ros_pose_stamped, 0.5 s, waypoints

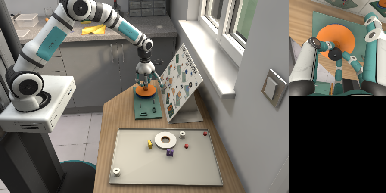R 515 381 98, 2 0 -100, -53 -85 -1, 29, tips 0 -26 145, 90 -29 145, 12 14 145, -11 21 146, -89 -29 145. Base. Camera 590 -693 820, -6 79 -60, 100 6 -2
pose: {position: {x: 0.5152, y: 0.3811, z: 0.0983}, orientation: {x: -0.961, y: 0.277, z: -0.009, w: 0.002}}
gripper: {position: 0.0292}
thumb: {thumb_x: 0.0000, thumb_y: -0.0264, thumb_z: 0.1452}
index: {index_x: 0.0898, index_y: -0.0290, index_z: 0.1453}
middle: {middle_x: 0.0115, middle_y: 0.0139, middle_z: 0.1452}
ring: {ring_x: -0.0107, ring_y: 0.0208, ring_z: 0.1461}
little: {little_x: -0.0891, little_y: -0.0291, little_z: 0.1450}
base: {forward: 0.0000, left: 0.0000, turn_left: 0.000}

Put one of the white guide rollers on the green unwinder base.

pose: {position: {x: 0.5145, y: 0.3852, z: 0.1168}, orientation: {x: -0.961, y: 0.277, z: -0.010, w: 0.002}}
gripper: {position: 0.0413}
thumb: {thumb_x: 0.0000, thumb_y: -0.0293, thumb_z: 0.1455}
index: {index_x: 0.1028, index_y: -0.0330, index_z: 0.1373}
middle: {middle_x: 0.0165, middle_y: 0.0222, middle_z: 0.1458}
ring: {ring_x: -0.0162, ring_y: 0.0243, ring_z: 0.1464}
little: {little_x: -0.1032, little_y: -0.0335, little_z: 0.1366}
base: {forward: -0.0001, left: 0.0002, turn_left: 0.000}
